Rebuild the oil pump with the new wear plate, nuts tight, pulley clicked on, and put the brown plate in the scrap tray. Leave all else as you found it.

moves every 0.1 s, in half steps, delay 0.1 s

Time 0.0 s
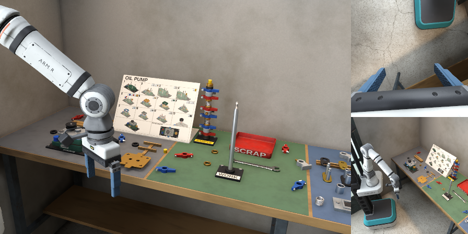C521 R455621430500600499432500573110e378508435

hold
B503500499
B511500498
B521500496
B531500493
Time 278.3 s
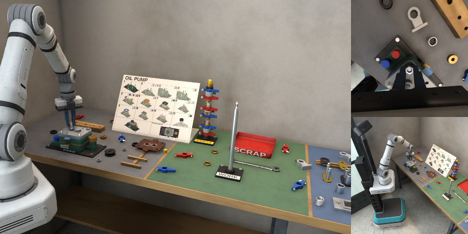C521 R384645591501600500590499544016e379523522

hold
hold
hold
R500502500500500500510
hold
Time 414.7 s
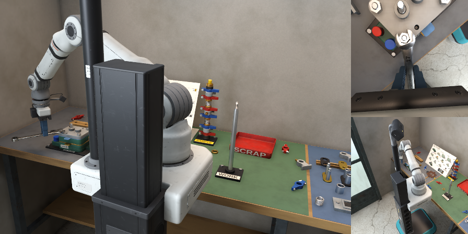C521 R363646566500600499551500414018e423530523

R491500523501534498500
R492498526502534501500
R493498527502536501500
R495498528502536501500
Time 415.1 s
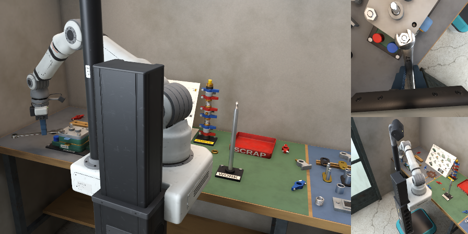C521 R362647570500600499531499405018e423533524

R497498529502536501500
R498498530502538501500
R500498532502538501500
R503498531502538501500
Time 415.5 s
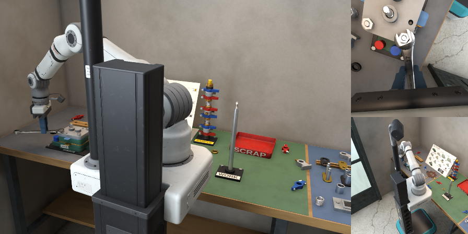C521 R361647574500600499506499400018e422536526

R504498532502538501500
R507498532500538500500
R509498533500538500500
R510498534503538500500
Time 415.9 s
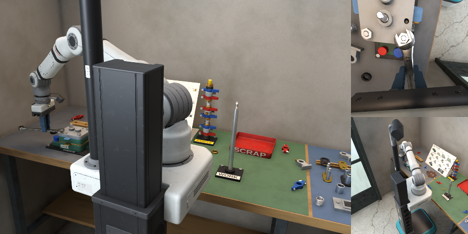C521 R361647578500600499482499402018e423539528

R513498534503540500500
R516498533503540500500
R519498533503540500500
R521498532503540500500
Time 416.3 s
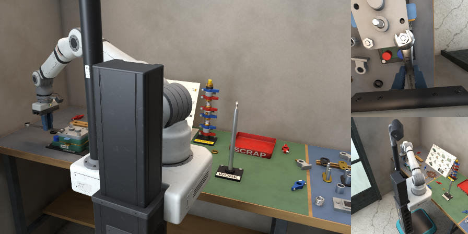C521 R362647582499600499458499409018e424540531

R521498532501538498500
R521498527501526498500
hold
R516498516504508498500
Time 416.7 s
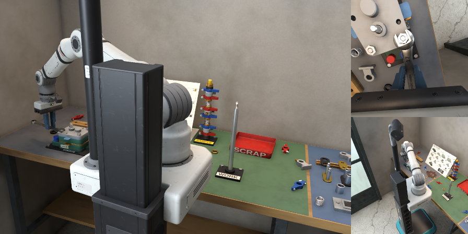C521 R363647585499600498443498418018e425541532

hold
hold
R512498511504502498500
R510498507502498497500
R508498503502494497500
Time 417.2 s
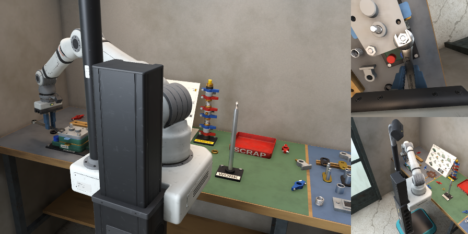C521 R363647585499600499442498418018e425541532

R506498499502492497500
R503498495501492498500
R497498493501490498500
R488498496
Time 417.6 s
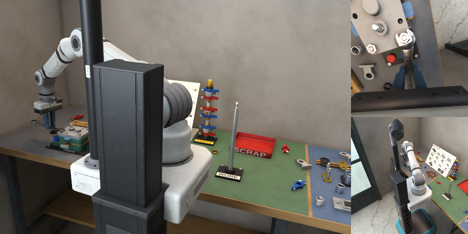C521 R363647585499600500446499416018e424540532

R476496503
R471490507
R477482506
R489468505
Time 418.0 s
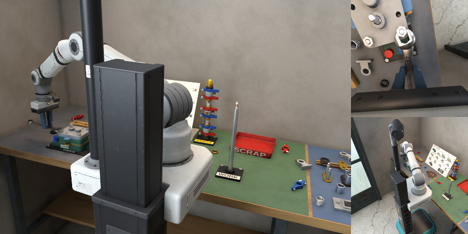C521 R359646585500600500449500414018e423544531

R500462507500502500500
R508470523500506500500
R513488544500512500500
R522502567500518500500
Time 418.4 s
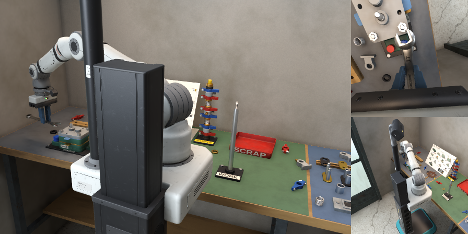C521 R358640587500600500447500415018e423543532

R525508579500524500500
R526508572500522500500
R520510555502516501500
R511520532502508501500
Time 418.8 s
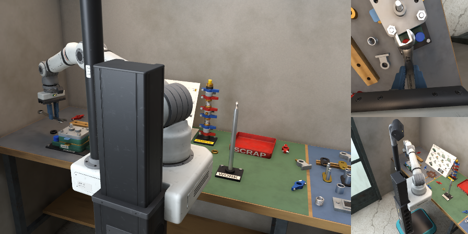C521 R363641602500600499435500424018e426554539

R505530513500504500500
R509526501
R515514493
R520502489
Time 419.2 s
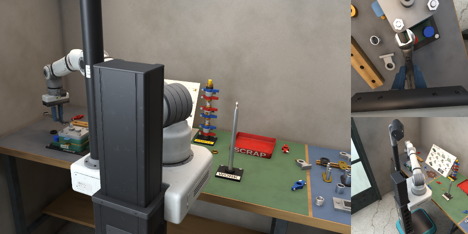C521 R365646606500600500432500427018e427560541

R521498488
R525500486
R521498488
R513498492
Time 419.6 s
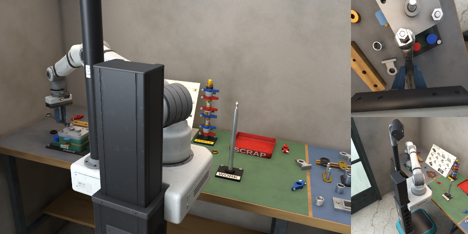C521 R369647604500600500432500426018e428552541

hold
hold
R509498504498512499500
R515498510498522499500
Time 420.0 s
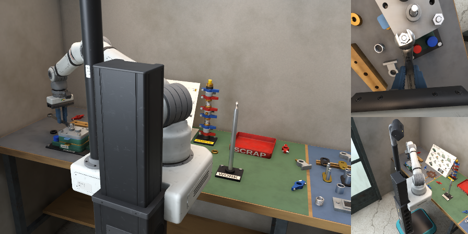C521 R370647603499600500432500426018e429549541

R519498511498530499500
R521498512501532498500
R524500512500536497500
R526500511498538499500
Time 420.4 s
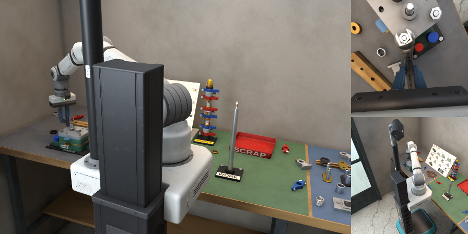C521 R373647605499600500420499440018e430549542

R528500509498538499500
R529500508498536499500
R530500506500536497500
R533500506500538497500
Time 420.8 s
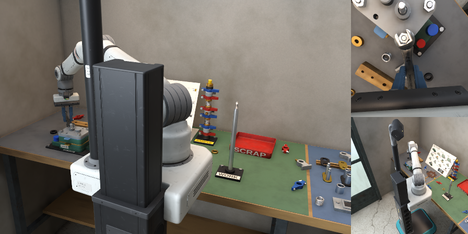C521 R376647608499600500408499462018e432548543

R534500504498538496500
R535500502497538498500
R534500500497538498500
R536500498498538496500
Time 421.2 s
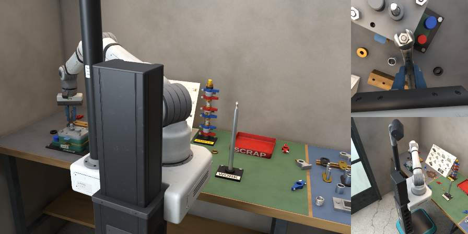C521 R380647609498600501401499485018e435545544

R537500496498538496500
R536500494498538496500
R537500492498538496500
R538500488497540498500
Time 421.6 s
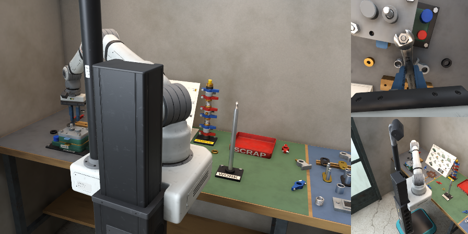C521 R384646609498600501401498510018e437542544

R539500486495540497500
R536500484496536495500
R530500485496524495500
hold
